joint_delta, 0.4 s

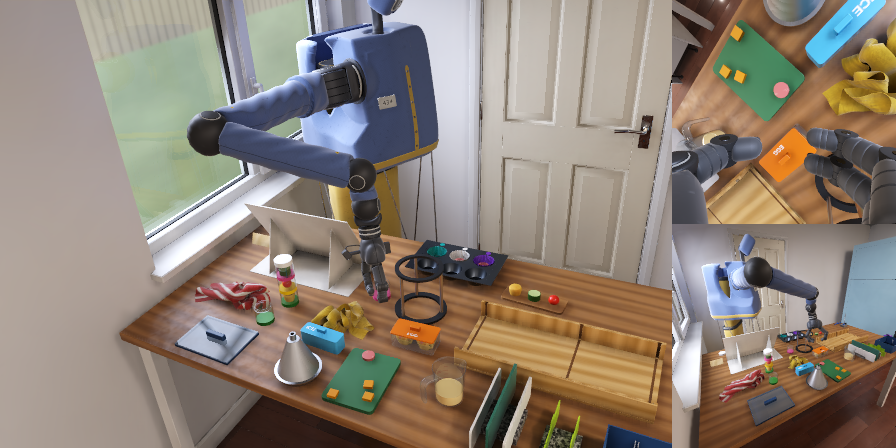R joints 103 68 -118 118 -68 -17 -22, 672 -480 174, 24 -9 -97, -90 34 -26, 45, tips 0 -35 159, 15 33 160, -15 33 160. Torso joints 842. Base. Camera 1796 -1180 1132, -78 41 -47, 51 85 -10

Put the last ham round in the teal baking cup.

R429467494327534627433501t500500500i500500500m500500500 T505 B500500500
